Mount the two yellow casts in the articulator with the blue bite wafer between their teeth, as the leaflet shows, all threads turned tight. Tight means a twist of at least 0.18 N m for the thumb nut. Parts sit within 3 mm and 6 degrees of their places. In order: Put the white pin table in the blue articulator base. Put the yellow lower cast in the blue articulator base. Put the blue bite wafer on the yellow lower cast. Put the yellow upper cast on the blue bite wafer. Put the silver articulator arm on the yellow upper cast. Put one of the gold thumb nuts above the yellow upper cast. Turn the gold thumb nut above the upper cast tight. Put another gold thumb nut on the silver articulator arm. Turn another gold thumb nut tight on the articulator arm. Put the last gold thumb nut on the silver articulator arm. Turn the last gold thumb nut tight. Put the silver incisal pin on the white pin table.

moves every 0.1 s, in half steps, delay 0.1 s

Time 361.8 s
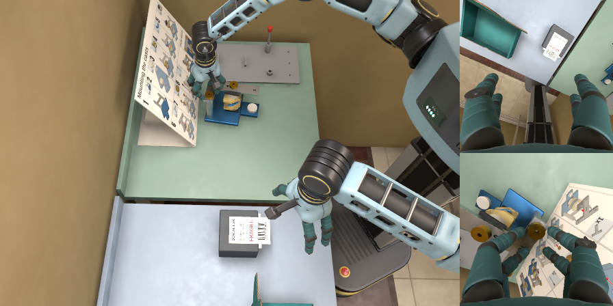C561 R486749441500600500410500456032t518476631i519525632m481520630r481479631e547646445 L539688317500600500456500590111t519566631i519434631m481434631r481566631e607644284

hold
hold
R504496499502502501500t500505500i500494499m500496500r500504500
R504496499502506501500
R506496500500516500500t500505500i500494500r500505500
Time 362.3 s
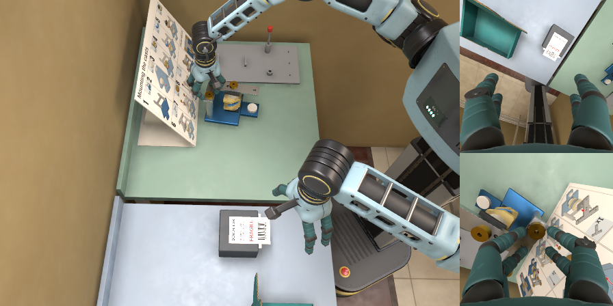C561 R486748441500600500410500457025t518480631i519521631m481520631r481480631e547646445 L539688317500600500456500590111t519566631i519434631m481434631r481566631e607644284

R508496500500524500500t500505500i500495500m500496500r500505500
R506498500500522500500t500501500i500501500m500496500r500504500
R506498500499514502500
R504498499t500505498i500492497m500496498r500505498
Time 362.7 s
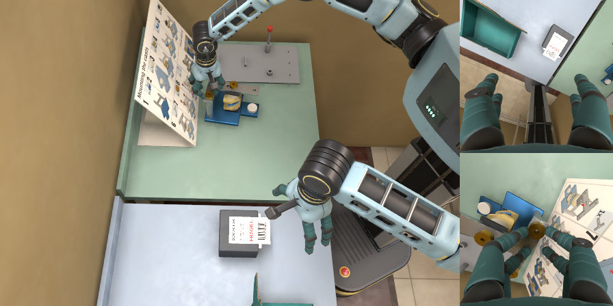C561 R486748441500600500405500468023t518481632i519521631m481516631r481484631e547645444 L539688317500600500456500590111t519566631i519434631m481434631r481566631e607644284

Rt500510496i500486495m500491496r500510496
R502496499500502500500t500512496i500481494m500487495r500514494
Rt500511496
Rt500511496r500507497
